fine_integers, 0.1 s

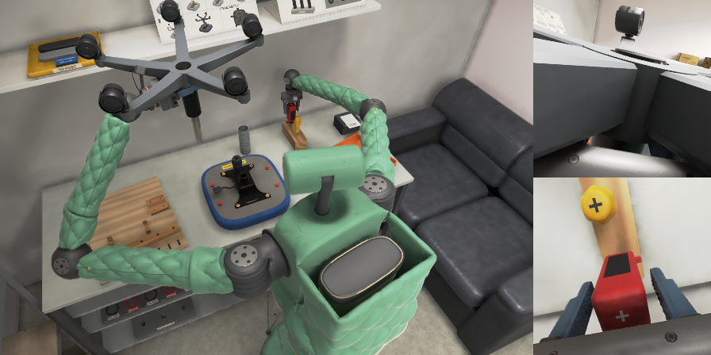R 962 -526 966, -1 0 -100, 17 98 0, 64. L 531 144 1632, -4 -100 7, -100 4 0, 49. Base. Camera -407 455 2251, 58 -34 -74, -53 -85 -3
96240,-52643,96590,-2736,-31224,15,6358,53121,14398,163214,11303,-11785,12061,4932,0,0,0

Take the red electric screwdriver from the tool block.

96148,-52672,94766,-2748,-31240,19,6358,53085,14400,163669,11317,-11824,12065,3954,6,0,0
